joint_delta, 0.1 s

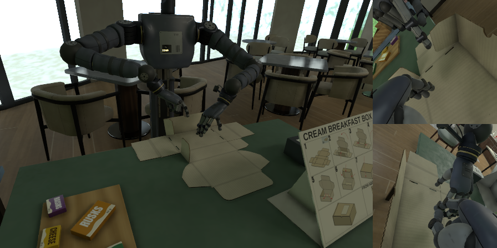R joints 75 49 -95 114 78 -40 -9, 456 -83 891, 4 2 -100, 29 96 3, 0, tips 33 78 94, 28 110 121, 5 41 64, -10 37 59, -22 37 55. L joints 54 38 -72 95 78 -51 -37, 515 71 830, 11 0 -99, -15 99 -2, 96, tips 16 10 123, 22 -106 124, 5 -102 126, -12 -107 122, -28 -105 102. Torso joints 708. Base. Camera 1348 -348 1311, -84 31 -44, 33 94 3

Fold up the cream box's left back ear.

R470484515530325496714500t501500501i501500500m500500500r500500500l500500500 L489564532511547502487500t499503500i500500500m500496499r500500500l500500500 B500500500
